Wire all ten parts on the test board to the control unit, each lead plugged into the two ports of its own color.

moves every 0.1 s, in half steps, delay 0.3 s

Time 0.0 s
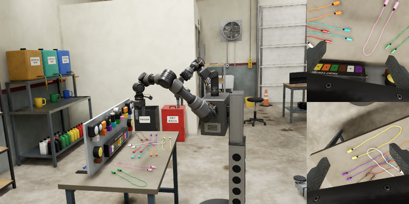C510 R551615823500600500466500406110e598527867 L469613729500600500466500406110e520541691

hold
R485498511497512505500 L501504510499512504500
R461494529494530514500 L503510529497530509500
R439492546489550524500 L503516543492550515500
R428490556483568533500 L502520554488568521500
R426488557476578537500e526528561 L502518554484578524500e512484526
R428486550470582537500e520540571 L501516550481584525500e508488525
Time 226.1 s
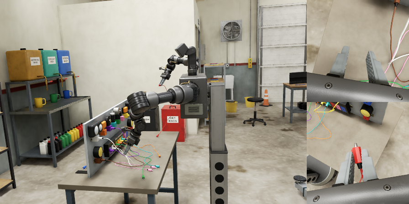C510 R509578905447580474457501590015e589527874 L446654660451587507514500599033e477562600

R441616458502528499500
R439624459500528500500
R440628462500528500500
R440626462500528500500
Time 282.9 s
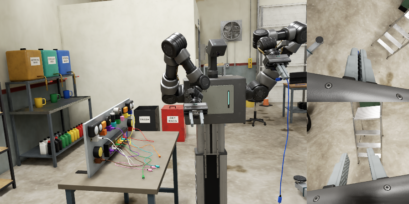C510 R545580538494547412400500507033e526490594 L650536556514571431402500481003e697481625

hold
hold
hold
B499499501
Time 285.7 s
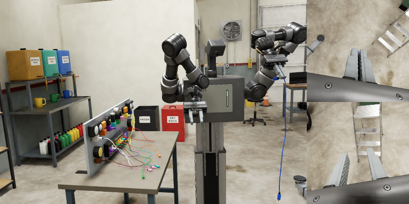C510 R545580547494547412400500506033e527490603 L650536565514571431402500480003e698481634

B494499500
B495500500
B495500500
B495500500
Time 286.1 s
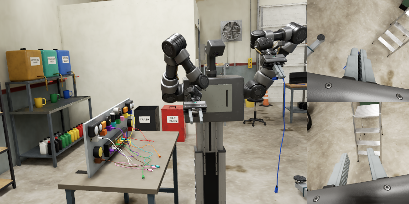C510 R545580550494548412400500506033e527490605 L650536568514571431402500480003e698481636

B495499500
B495500500
B495499500
B496499500
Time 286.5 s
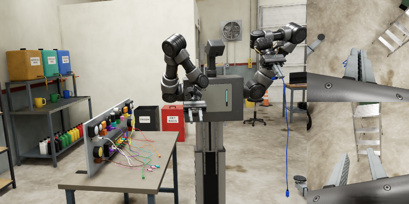C510 R546580552494548412400500506033e527490608 L651536570514571431402500480003e698481638

B496500500
B496499500
B497499500
B498499500
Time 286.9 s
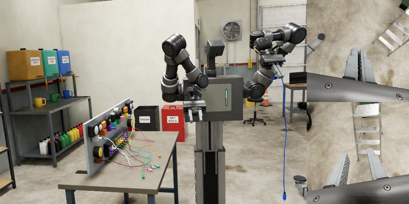C510 R546580554494547412400500506033e527490610 L651536572514571431402500481003e698481640

B498499501
B497499501
hold
B498499500
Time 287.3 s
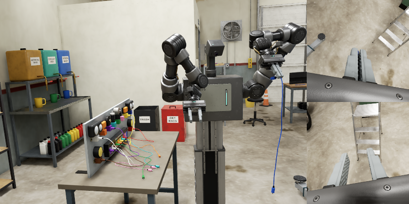C510 R545580555494547412400500507033e527490611 L650536573514571431402500481003e698481641

hold
hold
hold
hold
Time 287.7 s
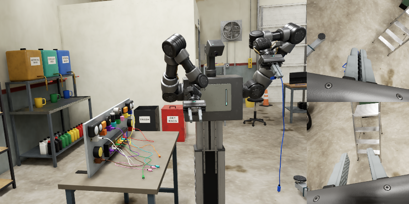C510 R546580556494547412400500507033e527490612 L651536574514571431402500481003e698481642

B499499501
hold
B498499500
hold
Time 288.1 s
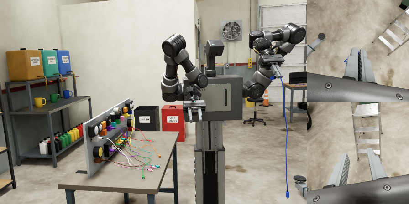C510 R546580556494548412400500507033e527490612 L651536574514571431402500481003e698481642

B498499499
B497499499
B497499500
B497500499
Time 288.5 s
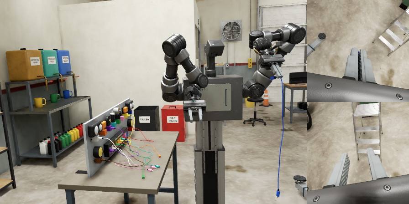C510 R546580557494547412400500506033e528490612 L651536575514571431402500480003e698481643

B496500499
B496500500
B496500500
B496500500
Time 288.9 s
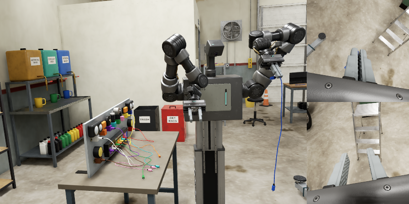C510 R546580558494548412400500506033e528490613 L651536576514571431402500480003e698481644

B495500500
B495500499
B495500499
B494500499
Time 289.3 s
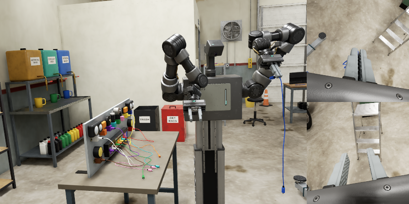C510 R546580559494548412400500506033e528490615 L651536577514571431402500480003e698481646

B494500500
B494500500
B495500499
B494500500
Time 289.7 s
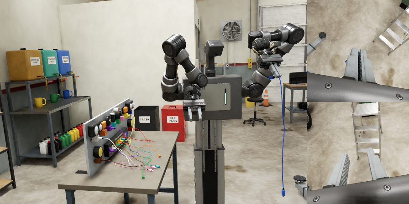C510 R546580561494548412400500506033e528490617 L651536580514571431402500480003e698481648

B494500500
B494500500
B495500499
B494500500
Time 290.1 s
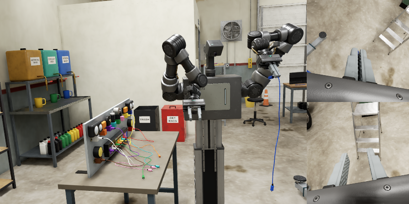C510 R546580564494547412400500506033e528490620 L651536582514571431402500481003e698481650

B494500500
B494500500
B495500500
B495500500
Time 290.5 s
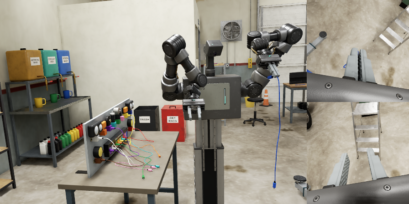C510 R546580566494547412400500507033e528490622 L651536584514571431402500481003e699481652

B495500500
B495500500
B495500501
B496500501
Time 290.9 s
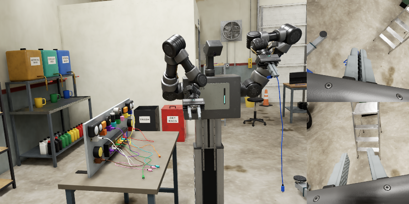C510 R547580569494547412400500507033e528490624 L651536587514571431402500481003e699481655

B496500500
B496500500
B496500500
B497500500
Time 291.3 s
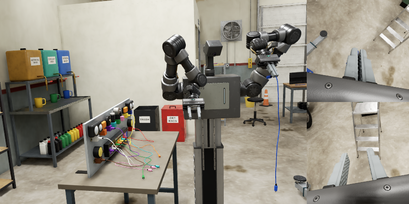C510 R547580570494547412400500506033e528490626 L652536588514571431402500480003e699481657

B498500500
B498500500
B498500501
hold
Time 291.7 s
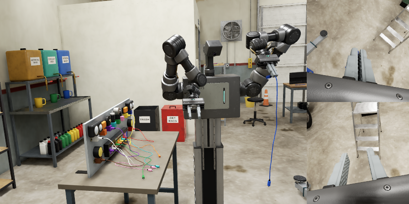C510 R547580572494547412400500507033e528490628 L652536590514571431402500481003e699481658

B499500500
hold
hold
B499500501
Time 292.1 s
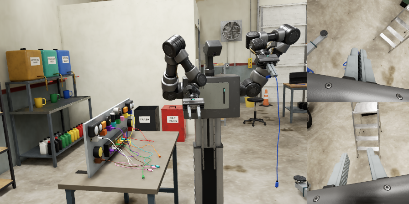C510 R547580573494548412400500506033e529490628 L652536591514571431402500481003e699481659

hold
hold
B499500500
hold
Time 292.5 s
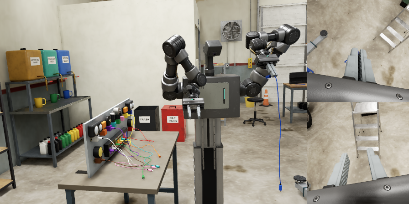C510 R547580573494548412400500507033e529490629 L652536591514571431402500481003e699481659

B498500500
B497500499
B497500499
B497500499
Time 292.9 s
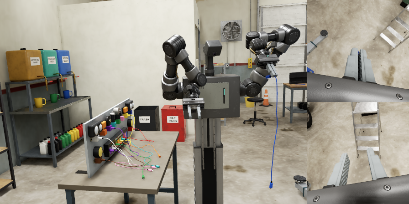C510 R547580573494548412400500506033e529490629 L652536591514571431402500480003e699481660

B497500500
B496500500
B496500500
B495500500
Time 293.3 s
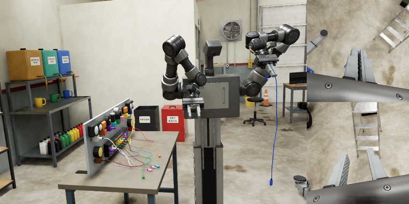C510 R547580575494547412400500507033e529490630 L652536593514571431402500481003e699481661

B495500500
B495500500
B495500500
B495500500
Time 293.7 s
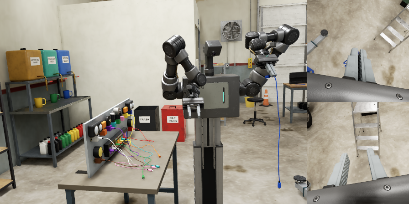C510 R547580576494548412400500506033e529490632 L652536594514571431402500480003e699481662

B495500500
B495500500
B494500500
B494500500
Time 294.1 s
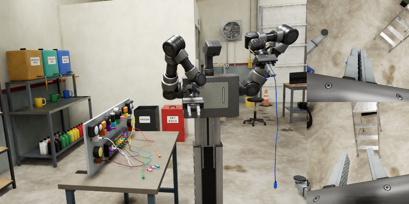C510 R547580578494548412400500506033e529490634 L652536596514571431402500480003e699481665

B494500499
B494500499
B494500500
B494500500
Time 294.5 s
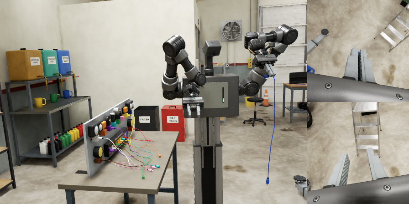C510 R547580580494548412400500506033e529490636 L652536598514571431402500480003e700481667

B495500500
B495500500
B495500500
B494500500
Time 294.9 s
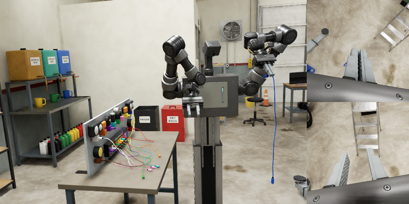C510 R547580583494548412400500506033e529490639 L652536601514571431402500481003e700481669

B495500500
B495500500
B495500500
B495500500
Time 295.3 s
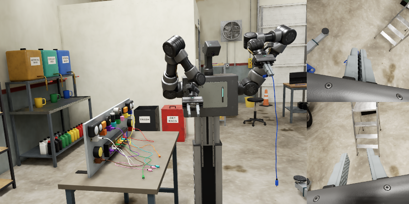C510 R548580585494548412400500507033e529490641 L652536603514571431402500481003e700481671

B496500500
B497500500
B497500500
B497500500
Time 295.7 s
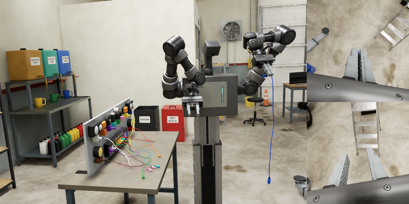C510 R548580587494548412400500507033e529490643 L653536605514571431402500481003e700481673

B497500501
B498500501
B498500500
hold
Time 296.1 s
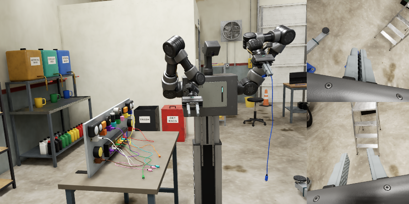C510 R548580588494548412400500507033e529490644 L653536606514571431402500481003e700481675

B499500500
hold
hold
B499500500
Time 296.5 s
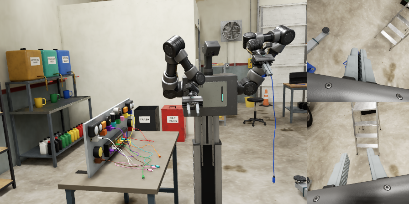C510 R548580589494547412400500507033e530490645 L653536607514571431402500481003e700481676

hold
hold
B499500500
B498500500
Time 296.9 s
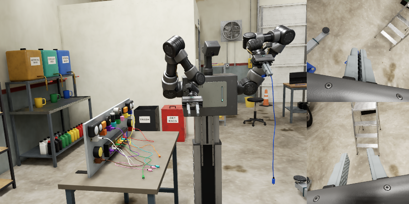C510 R548580589494548412400500506033e530490645 L653536607514571431402500481003e700481676

B497500500
hold
B497500500
B497500500
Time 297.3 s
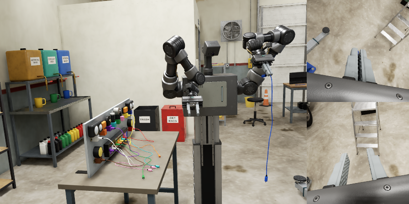C510 R548580590494548412400500506033e530490646 L653536608514571431402500481003e700481676

B496500500
B496500500
B496500500
B496500500
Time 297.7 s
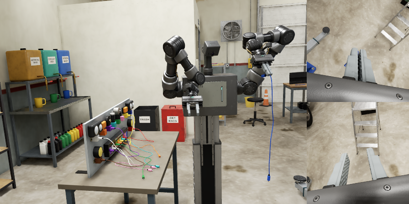C510 R548580591494548412400500506033e530490647 L653536609514571431402500480003e700481678

B495500500
B495500500
B495500500
B495500500
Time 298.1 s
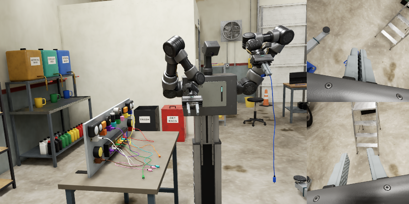C510 R548580593494547412400500506033e530490649 L653536611514571431402500480003e700481679

B494500500
B494500500
B494500500
B495500500
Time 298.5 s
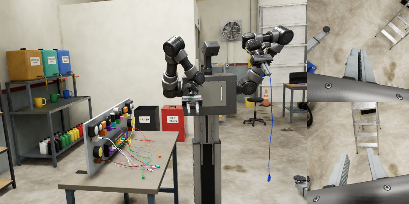C510 R548580595494548412400500506033e530490651 L653536613514571431402500480003e700481681

B494500499
B494500500
B494500500
B495500500
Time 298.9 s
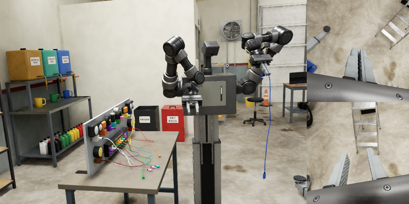C510 R548580597494547412400500506033e530490653 L653536615514571431402500480003e701481684

B495500500
B494500500
B494500500
B495500500
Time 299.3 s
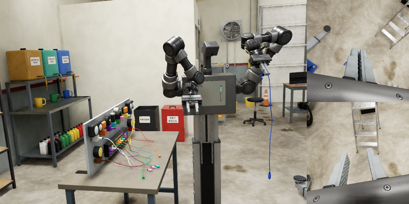C510 R549580599494548412400500506033e530490655 L653536617514571431402500480003e701481686

B495500500
B495500500
B495500500
B496500500
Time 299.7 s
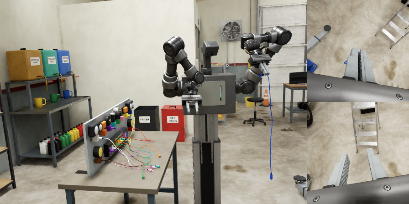C510 R549580602494547412400500506033e530490658 L654536620514571431402500481003e701481688

B496500500
B497500500
B497500500
B497500500
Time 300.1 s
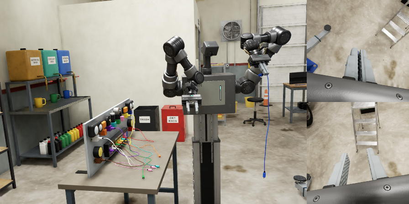C510 R549580604494548412400500506033e530490660 L654536622514571431402500481003e701481690

B497500500
B498500500
B498500500
hold
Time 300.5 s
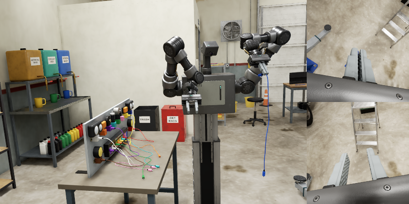C510 R549580605494548412400500506033e531490661 L654536623514571431402500481003e701481691

hold
B499500500
hold
hold
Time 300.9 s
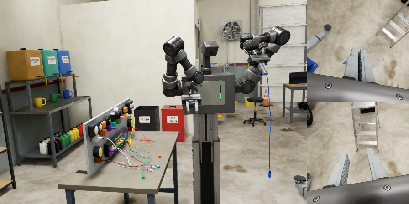C510 R549580606494547412400500507033e531490662 L654536624514571431402500481003e701481692

hold
B499500500
hold
B498500500
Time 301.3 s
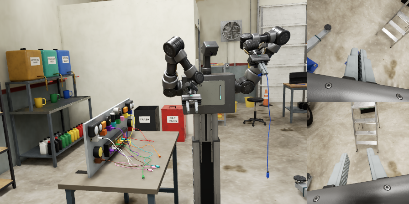C510 R549580606494548412400500507033e531490662 L654536624514571431402500481003e701481692

B498500500
B497500500
B497500500
B497500500
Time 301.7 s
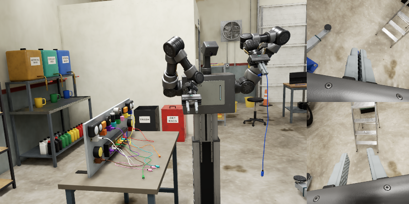C510 R549580607494548412400500507033e531490662 L654536624514571431402500481003e701481693

B497500500
B496500500
B495500500
B495500500
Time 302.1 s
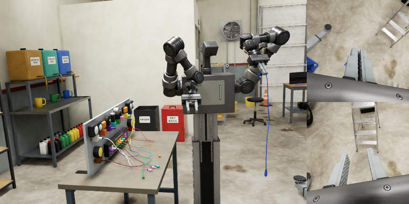C510 R549580608494547412400500507033e531490664 L654536626514571431402500481003e701481694

B496500500
B495500500
B495500500
B495500500
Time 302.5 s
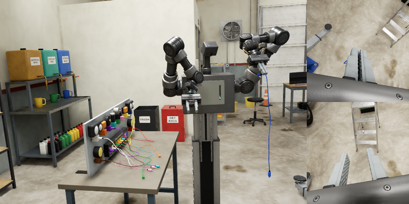C510 R549580610494548412400500506033e531490665 L654536628514571431402500481003e701481696

B495500500
B494500500
B494500500
B494500500
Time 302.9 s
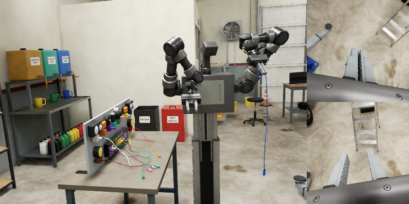C510 R549580611494548412400500506033e531490667 L654536629514571431402500481003e701481698

B494500500
B494500500
B495500500
B495500500
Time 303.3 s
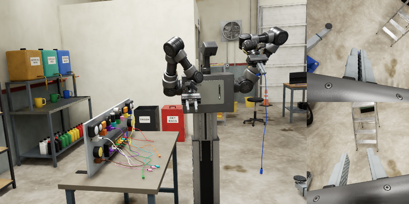C510 R549580614494547412400500506033e531490670 L654536632514571431402500481003e702481700

B494500500
B494500500
B494500500
B495500500
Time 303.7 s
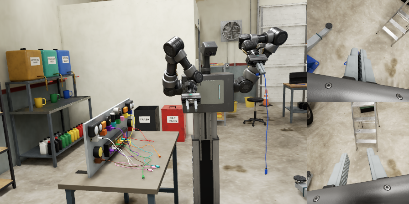C510 R550580616494547412400500506033e531490672 L655536634514571431402500481003e702481702

B495500500
B495500500
B495500500
B496500500
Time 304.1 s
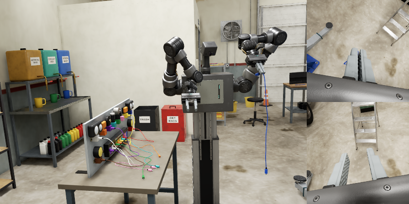C510 R550580618494547412400500506033e531490674 L655536636514571431402500481003e702481705

B496500500
B496500500
B497500500
B497500500
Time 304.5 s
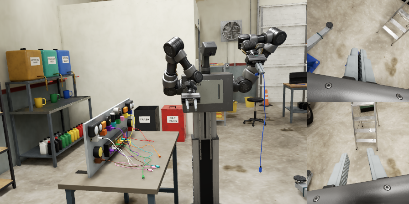C510 R550580620494548412400500506033e532490676 L655536638514571431402500481003e702481707

hold
B497500500
hold
B498500500
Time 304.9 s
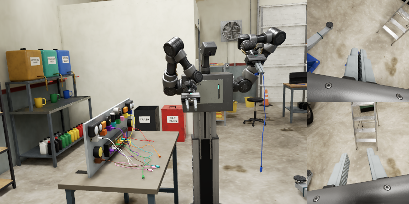C510 R550580622494547412400500506033e532490678 L655536640514571431402500481003e702481708

hold
hold
hold
hold
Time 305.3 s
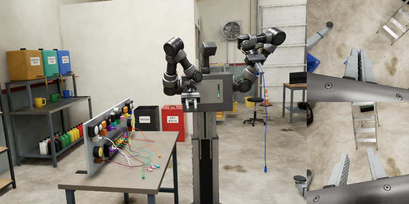C510 R550580623494547412400500506033e532490679 L655536641514571431402500481003e702481709

B499500500
B498500500
B497500500
B497500500
